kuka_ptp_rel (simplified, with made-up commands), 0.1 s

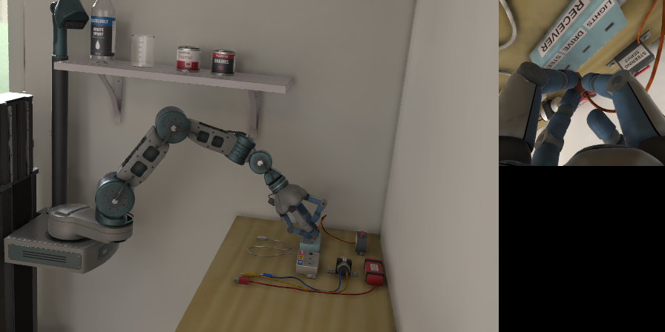R joints 18 -38 28 89 18 21 9, 803 56 66, 69 -6 -72, 72 -1 69, 22, tips 0 -20 157, 13 0 159, 0 21 124, -15 0 161. Torso joints 424. Base. Camera 801 -1598 678, -12 96 -25, 99 15 9

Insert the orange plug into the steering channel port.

PTP_REL {A1 -0.08, A2 0.02, A3 0.39, A4 0.04, A5 0.00, A6 -0.38, A7 0.16}
